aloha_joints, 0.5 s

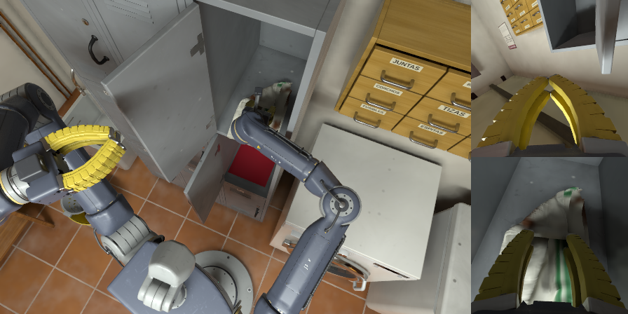R joints 106 2 -91 90 -147 89 51, 676 177 1243, 71 23 -67, 31 -95 0, 57. L joints 158 45 -49 115 134 -117 -85, 193 178 1763, 90 -43 3, 42 89 17, 0. Camera 131 -128 2229, 31 25 -92, 60 -80 -1
[2.763, 0.785, -0.859, 2.000, 2.342, -2.039, -1.475, 0.00, 1.854, 0.033, -1.592, 1.578, -2.562, 1.559, 0.889, 0.52]

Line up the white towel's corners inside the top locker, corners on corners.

[2.763, 0.785, -0.858, 2.000, 2.341, -2.039, -1.475, 0.00, 1.853, 0.033, -1.592, 1.580, -2.562, 1.559, 0.890, 0.66]
